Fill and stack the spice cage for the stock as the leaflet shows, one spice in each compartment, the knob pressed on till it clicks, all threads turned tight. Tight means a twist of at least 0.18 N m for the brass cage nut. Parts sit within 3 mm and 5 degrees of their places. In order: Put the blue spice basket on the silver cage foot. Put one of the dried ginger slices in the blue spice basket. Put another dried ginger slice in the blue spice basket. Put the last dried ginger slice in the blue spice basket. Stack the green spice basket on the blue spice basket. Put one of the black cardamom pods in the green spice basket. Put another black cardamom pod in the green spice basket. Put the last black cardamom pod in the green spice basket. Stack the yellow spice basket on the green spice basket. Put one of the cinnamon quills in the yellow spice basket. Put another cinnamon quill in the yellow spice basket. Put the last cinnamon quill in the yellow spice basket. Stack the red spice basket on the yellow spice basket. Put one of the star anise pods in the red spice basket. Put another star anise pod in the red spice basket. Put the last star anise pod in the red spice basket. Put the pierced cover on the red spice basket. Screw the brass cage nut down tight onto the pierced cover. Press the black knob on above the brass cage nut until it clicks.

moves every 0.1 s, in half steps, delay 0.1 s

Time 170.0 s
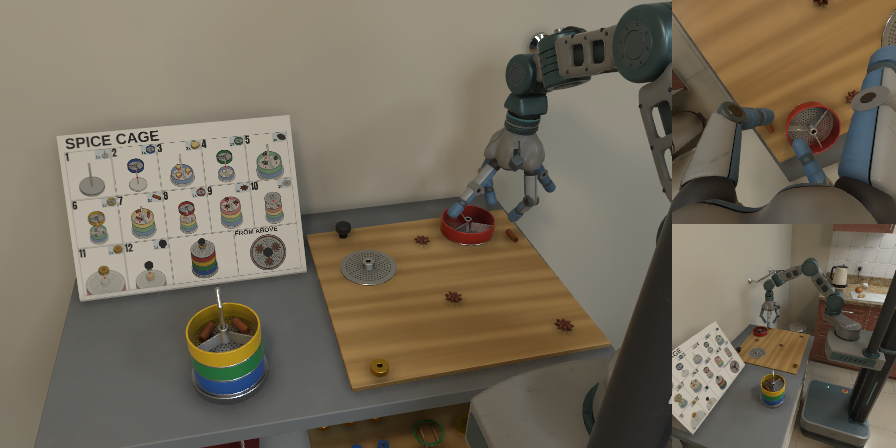C534 R582664503491600495458501591042t500469658i624500638m500530657r376500639e606566446

R526542517500532500500
R511524506502518501500
R504508501
hold
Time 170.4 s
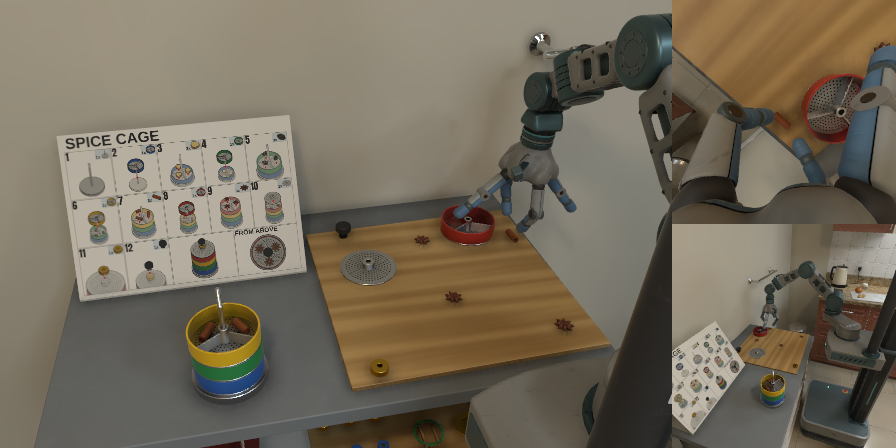C534 R587671506490599497476500597042t500469658i624500638m500530657r376500639e607568448

hold
R500520500
R502538501500498500500
R502542501
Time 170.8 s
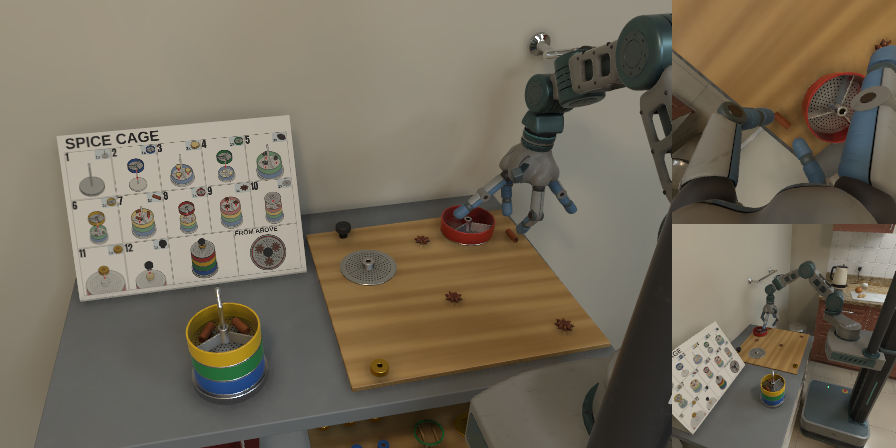C534 R587674506490599497476500597042t500469658i624500638m500530657r376500639e607570450

R499534502
R500518500
R500506500e503506499
Re503504499
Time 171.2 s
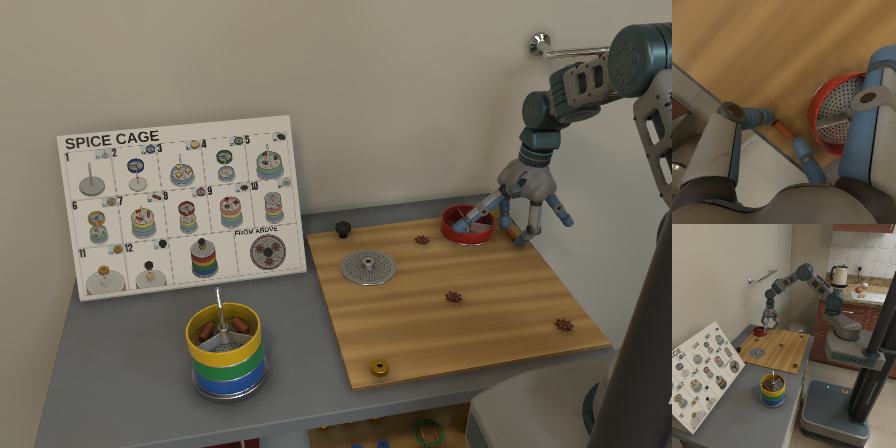C534 R587680506490599497476500597042t500469658i624500638m500530657r376500639e607572451

hold
hold
hold
Rt500505500m500495500
hold
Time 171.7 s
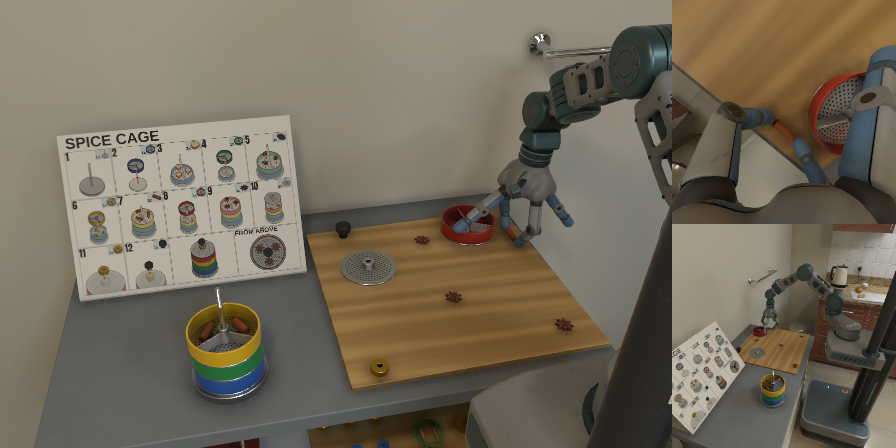C534 R587680506490599498476500597042t500469658i624500638m500530657r376500639e607573451

Rt500506500m500495500
Rt500506500m500495500
Rt500506500m500495500
Rt500501499m500498499
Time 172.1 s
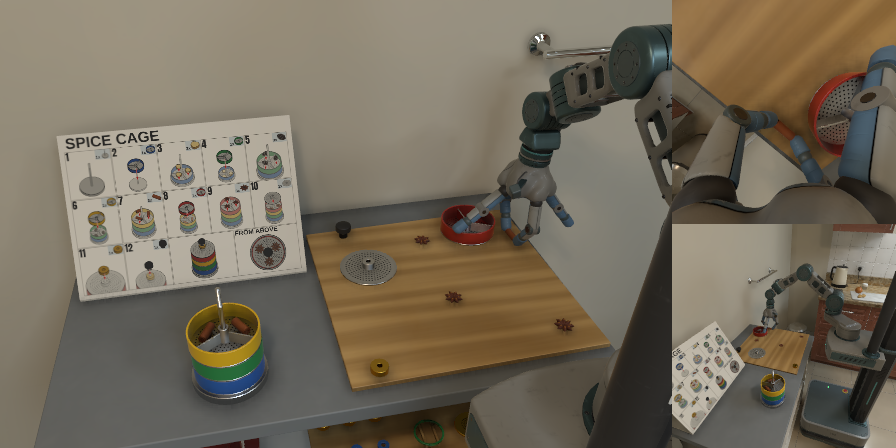C534 R587680506490599497476500597030t500476658i624500638m500525658r376500639e607573451

Rt500502498i498500501m500496498r501500501
Ri497500503r503500503
Rt500504499i495500504m500494498r504500503
Ri493500505r504500503
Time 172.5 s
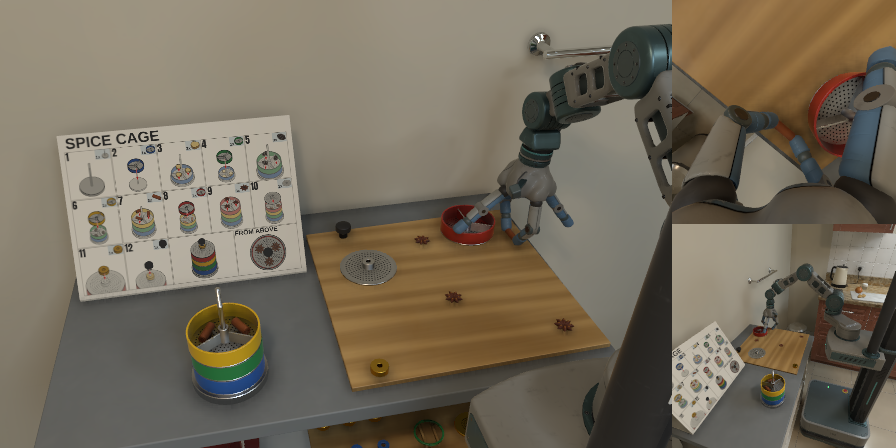C534 R587680506490599497476500597029t500477657i622500640m500525658r377500639e607573451

Ri495500504r503500503
R500496500i496500503r505500504
R498478499500496500500
R494458494500492500500
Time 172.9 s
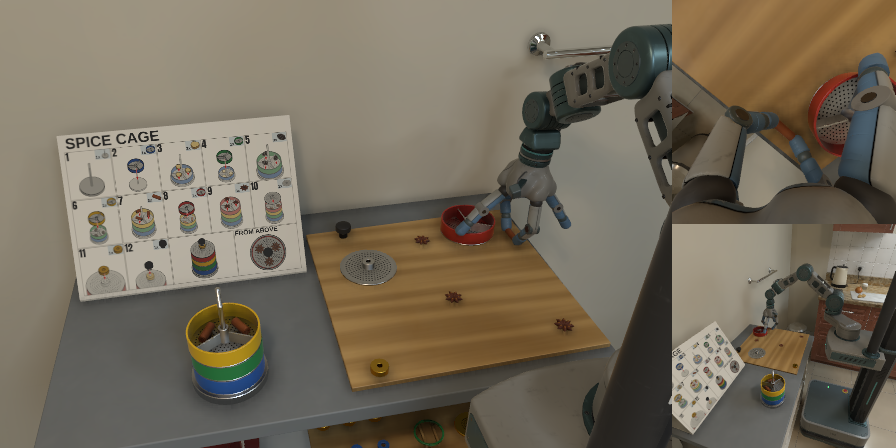C534 R587680506490599498476500597028t500477658i616500645m500524658r382500644e607573451

R479438482500484500500
R460426470500476500500
R442426460500474500500
R432436450498472499500
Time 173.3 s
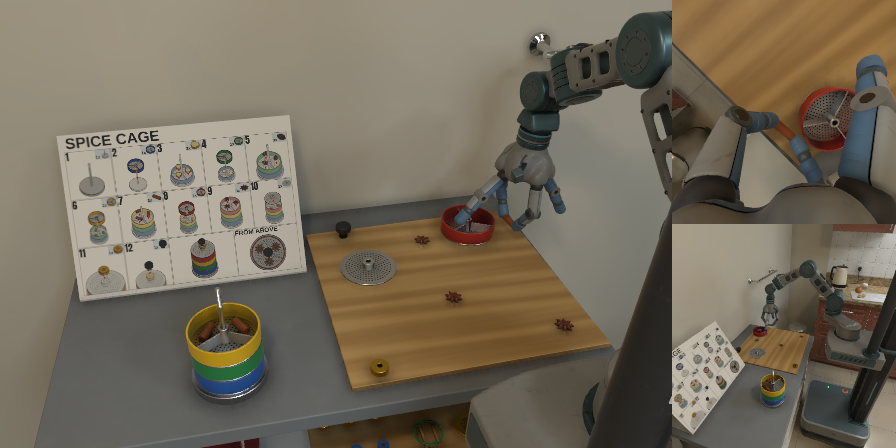C534 R583668503490599497465499594028t500477658i615500646m500524658r385500646e606566445

R427444446498472499500
R425450446500474500500
R422454442500474500500e477480463
R421460440498474499500
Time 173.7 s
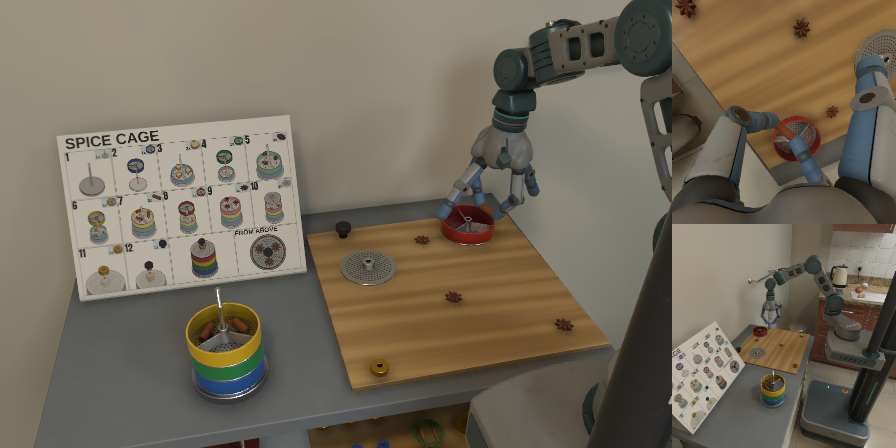C534 R565654490491599495445499583028t500477658i615500646m500524658r385500646e599557434

R421462440498476499500
R418464441499476502500
R417468439499474502500
R417470439498474499500
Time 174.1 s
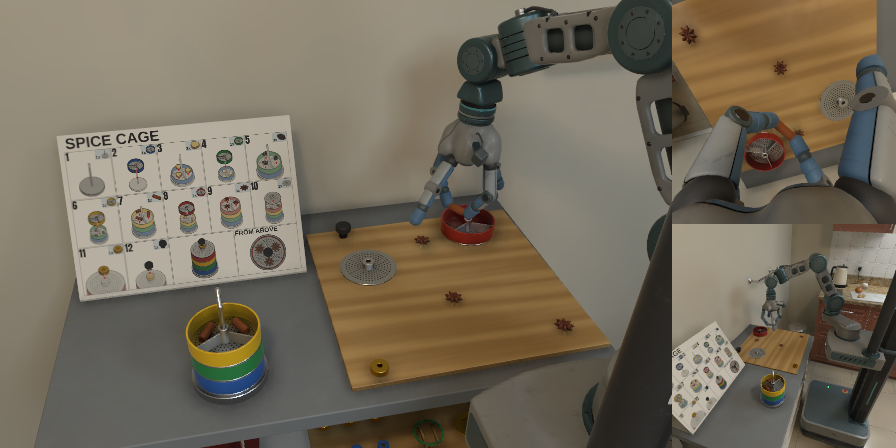C534 R550646479492599494432499573028t500477658i615500646m500524658r385500646e595554429

R417472439498476499500
R417472439499476502500
R417474439499474502500
R415476438500476500500
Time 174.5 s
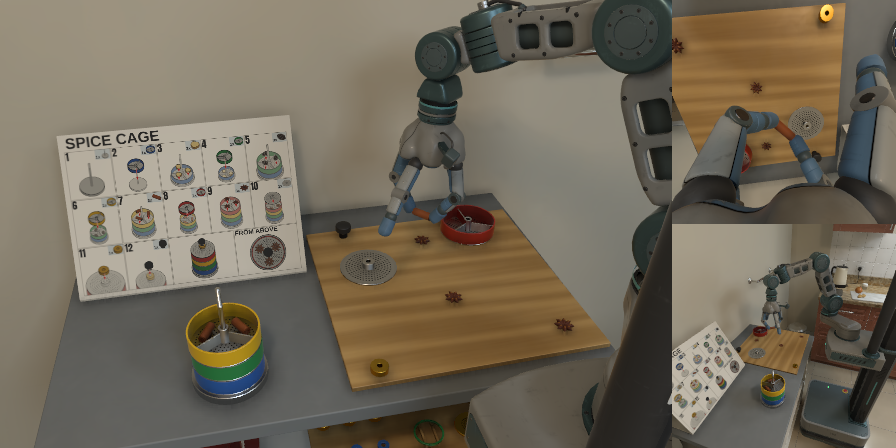C534 R530639463493599492418499558028t500477658i615500646m500524658r385500646e585552424

R413480437500476500500
R415480438500476500500
R418480437500474500500
R416482436499474502500e447512495
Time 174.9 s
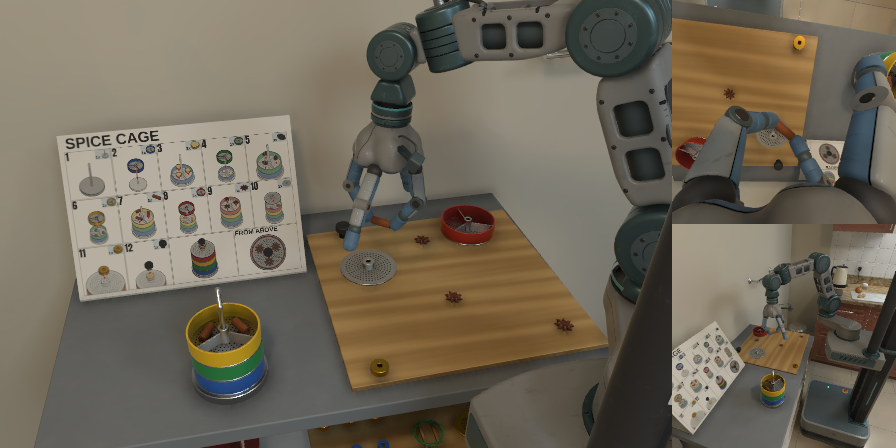C534 R512635450495600492409499542028t500477658i615500646m500524658r385500646e574552421

R414486435499474502500
R415488438500474500500
R413490437500474500500
R414492435499474502500
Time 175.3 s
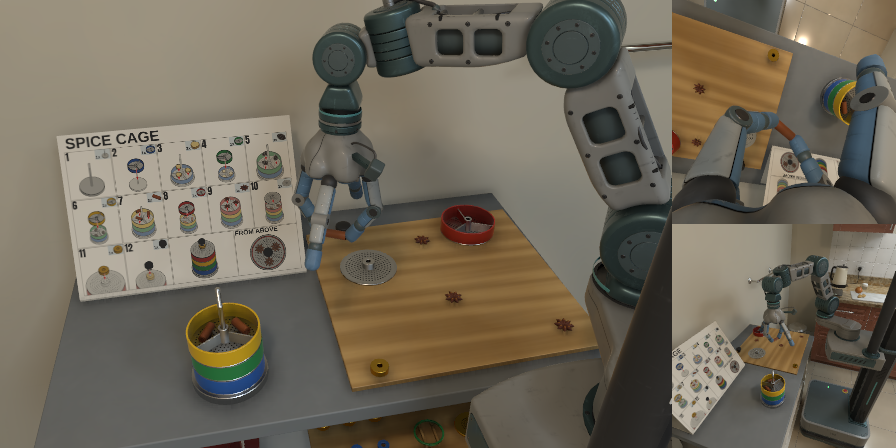C534 R496632438496600491403499525028t500477658i615500646m500524658r385500646e564555420

R416496436499474502500
R414502435500472500500
R413508437500470500500
R415516438499470502500
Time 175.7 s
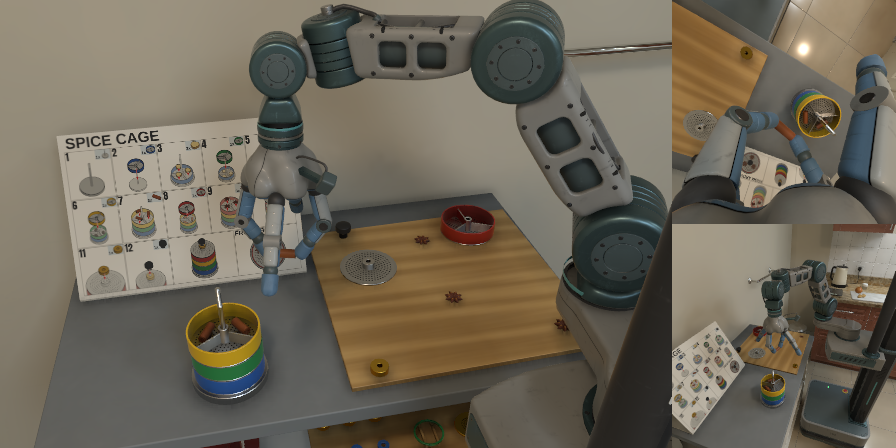C534 R478631424498599490400499506028t500477658i615500646m500524658r385500646e548558417

R424528443499470502500
R434542451499472502500
R454558466499476502500e453546490
R477568482499482502500
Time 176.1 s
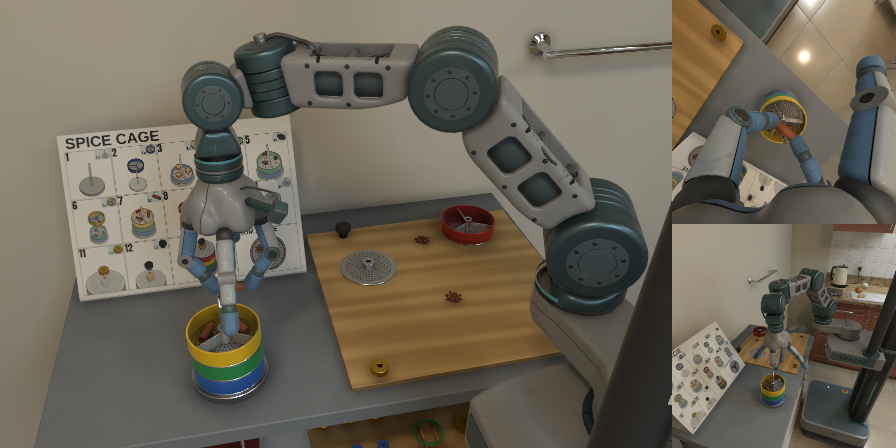C534 R461637412501599489401499483028t500477658i615500646m500524658r385500646e531565413

R493576496499490502500
R498580499
R500566500
R502546501
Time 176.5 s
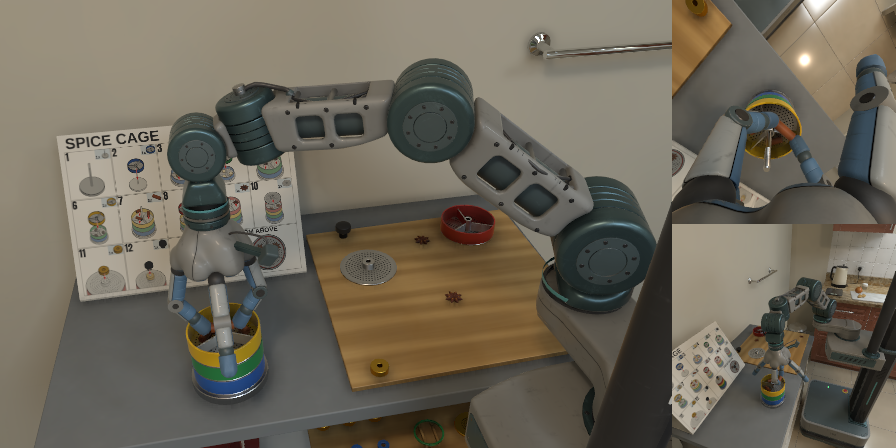C534 R458653409502599489403499474028t500477658i615500646m500524658r385500646e526574413

R502522501
hold
hold
hold
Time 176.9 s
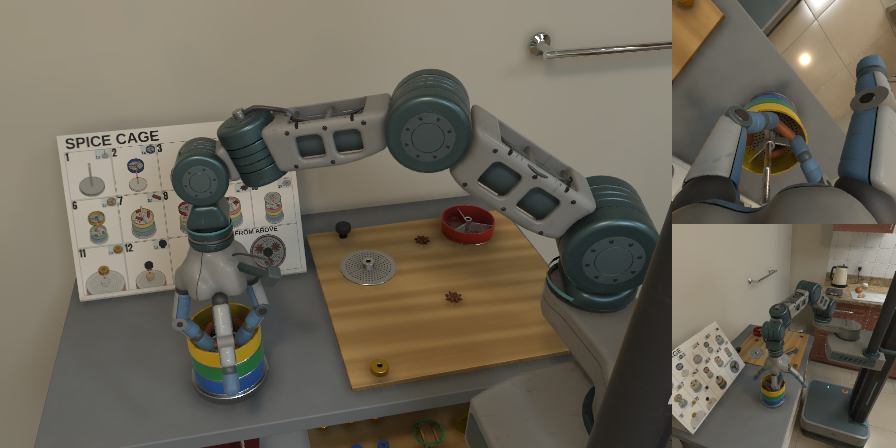C534 R458659409501599489403498475028t500477658i615500646m500524658r385500646e526576413

R500500500
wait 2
Rt500502499i499500501m500495498r501500501
R503500499t500501500i499500500m500498500r501500500
Rt500499500i501500500m500501500r500500499
Rt500497500i501500499m500503500r499500499
Rt500496500m500504500r499500500
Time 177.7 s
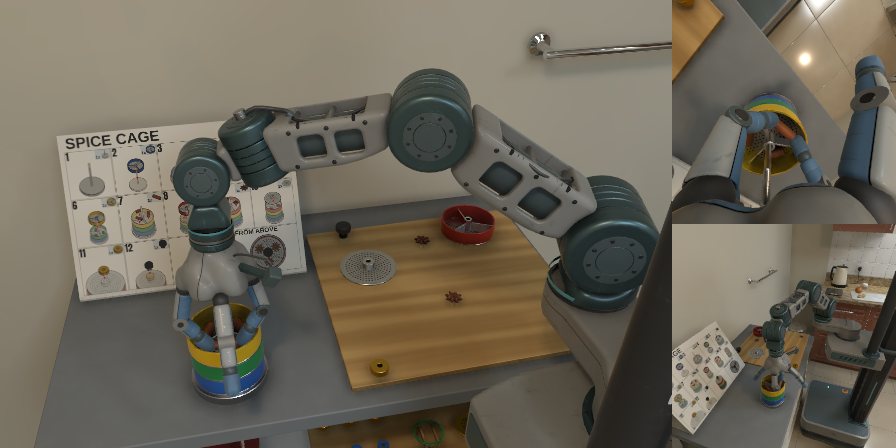C534 R458659409501599489403498475031t500476658i615500646m500526658r386500646e526576412

hold
Rt500498500i504500497m500501500r496500497
Rt500498500
Ri504500496r496500497
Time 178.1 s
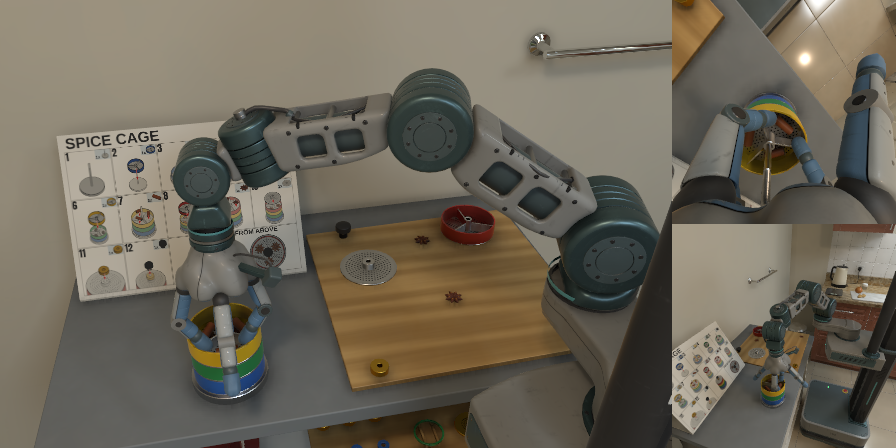C534 R458659409501599489403498475037t500473658i617500644m500529658r383500644e526576413

hold
hold
R500472500
R500442500
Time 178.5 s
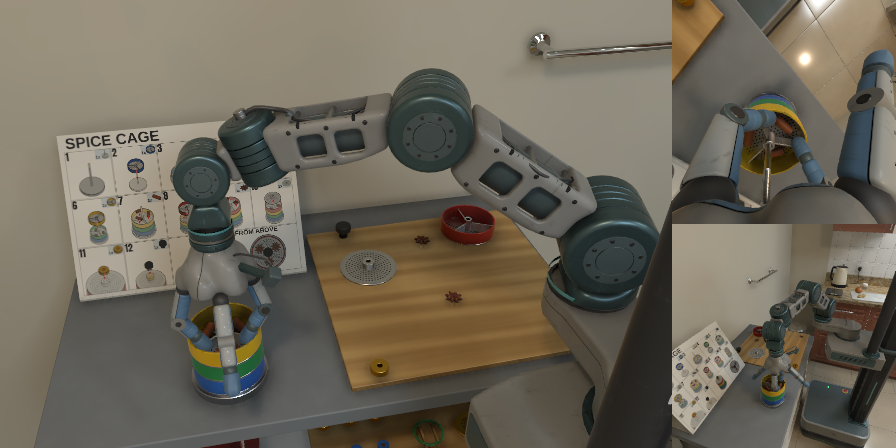C534 R458657409501599489403498475038t500472658i620500642m500528658r380500642e527575413

R500418500504500501500i501500499r499500499
R502410501506500500500i502500498r498500498
R506422502506500500500i503500497r497500497
R511444510506500500500t500501500r497500497
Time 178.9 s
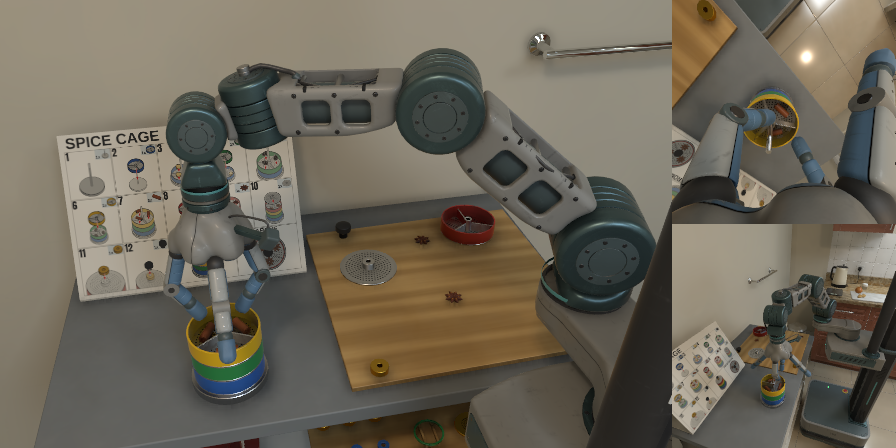C534 R458640410500600493403498475038t500471658i622500640m500528658r379500641e529568411

R530460529509502499500i502500498e535498501
R551470549511502499500e553504505
R569482565508502501500r499500499
R577492572504502499500
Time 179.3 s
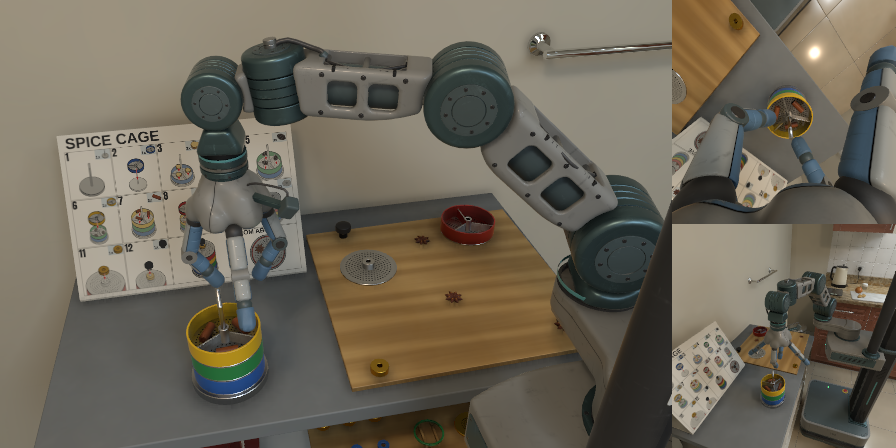C534 R466633417500600498403499475037t500472658i623500639m500528658r377500639e536568412

R578500575503502499500
R578502577502502501500
R578506577500504500500
R578508575
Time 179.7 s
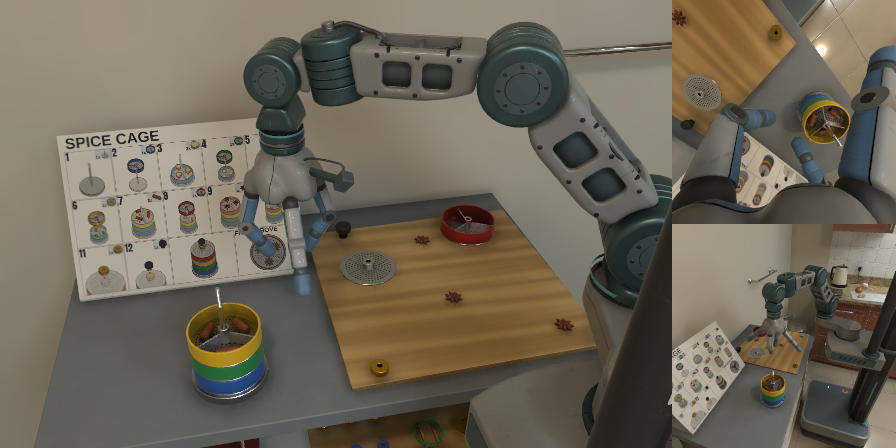C534 R483633434499600500403499477037t500472658i624500639m500528658r376500638e552564416

R577512574501502498500
R578512575
R578512577500502500500
R578514577
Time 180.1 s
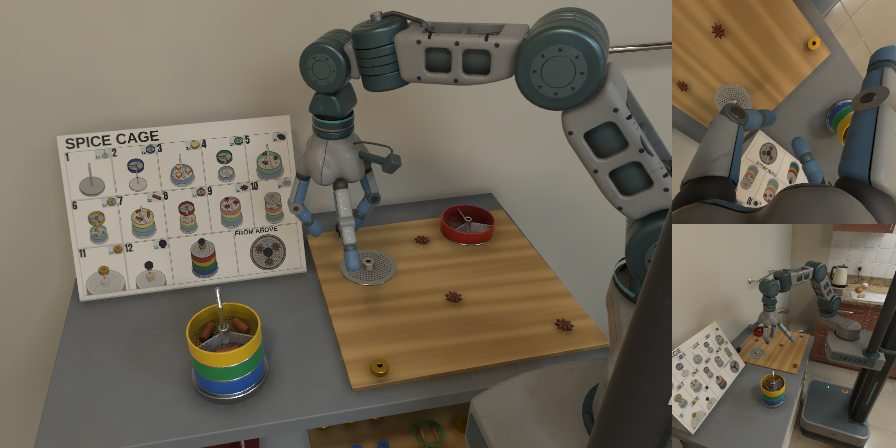C534 R502636452500600500402500479037t500472658i624500639m500528658r376500638e567560422

R576516574500502500500e546504522
R576518574501504498500e542508520
R578518575
R576520574500502500500
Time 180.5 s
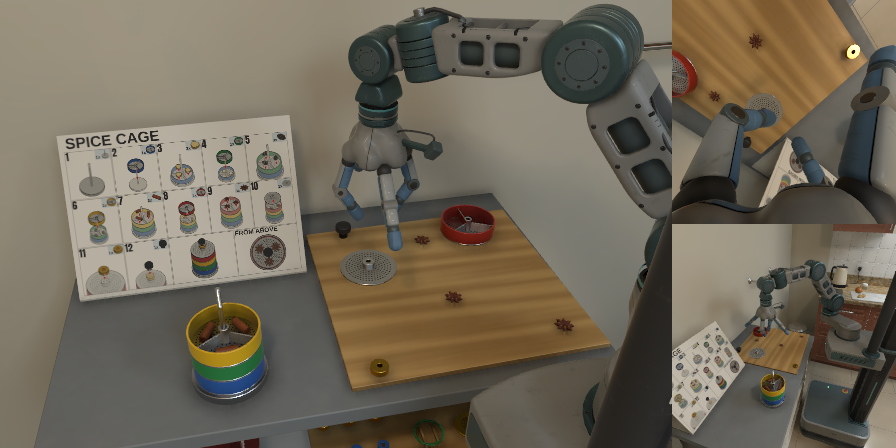C534 R516639466500600500402500480037t500472658i624500639m500528658r376500638e574561425

R577520574500502500500
R576522574
R576524574502502501500
R577524574502504501500
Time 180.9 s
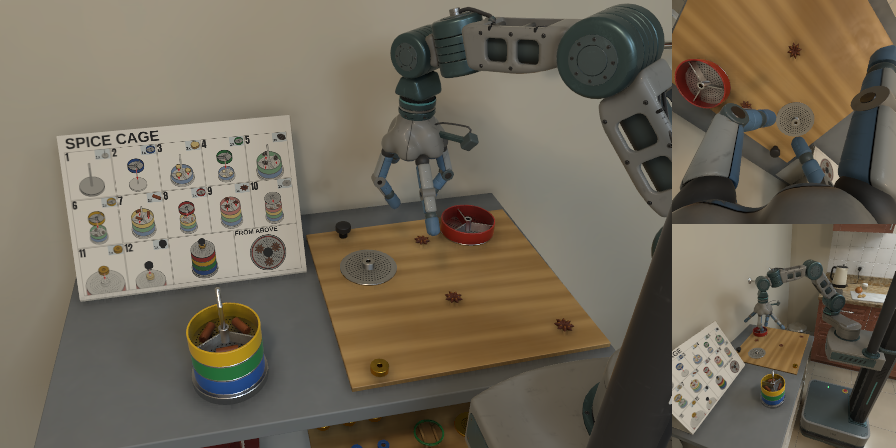C534 R535645484500600500402500481037t500472658i624500639m500528658r376500638e583563433

R577526574
R575528573
R573532573501502498500e523530537
R573536571e523534539
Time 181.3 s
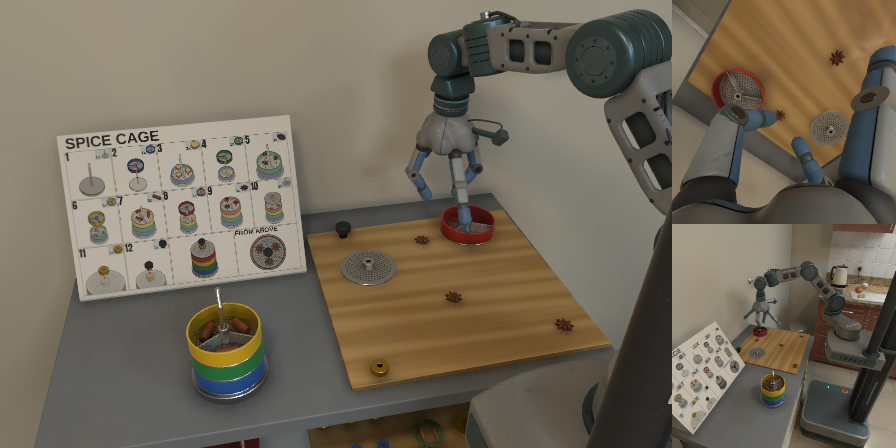C534 R551651500500600500401500483037t500472658i624500639m500528658r376500638e589568441

R569542565500504500500e522534541
R561546558e521536539
R543546542502502501500
R525542525
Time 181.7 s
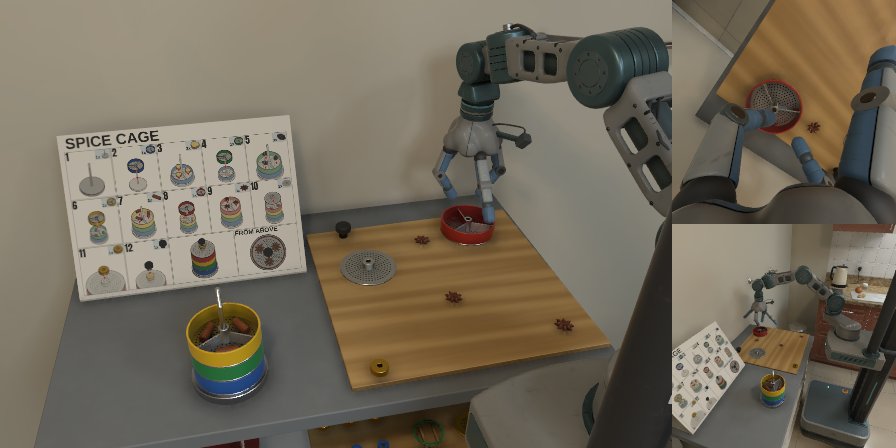C534 R564660512500600499401499485037t500472658i624500639m500528658r376500638e593575449

R509524509
R501508503
hold
hold
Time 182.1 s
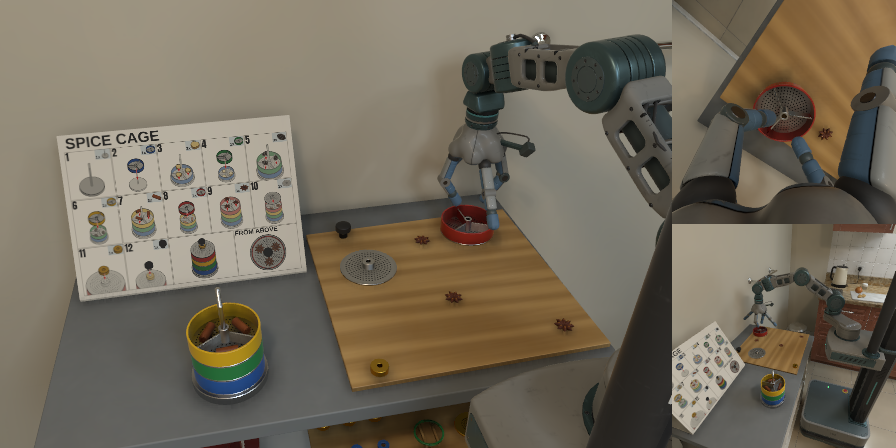C534 R565664513500600500401500485037t500472658i624500639m500528658r376500638e593577450

Rt500496501i499500501m500503501r501500501
Rt500481505i492500507m500518505r508500507
Rt500458505i481500514m500542505r519500514
Rt500446499i474500516m500554499r526500516
Rt500458495i477500512m500547494r523500512
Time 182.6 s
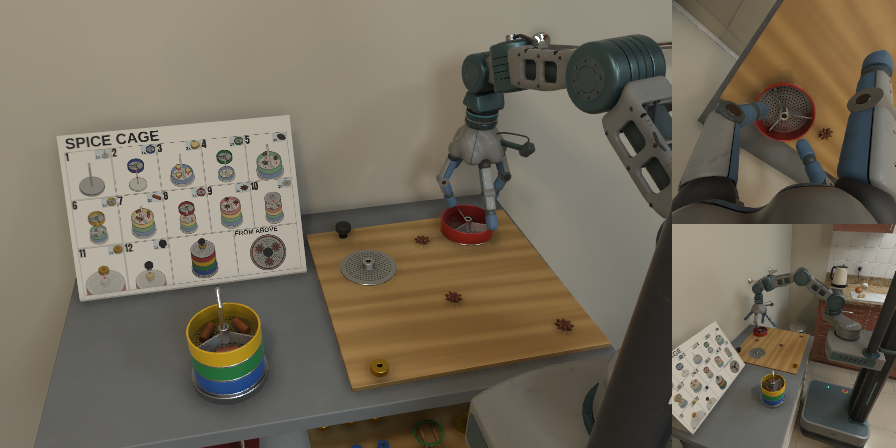C534 R565664513500600500401500485095t500441664i612500648m500555664r388500648e593577450

Rt500475494r514500507
Rt500490497
Ri498500501m500505499
hold
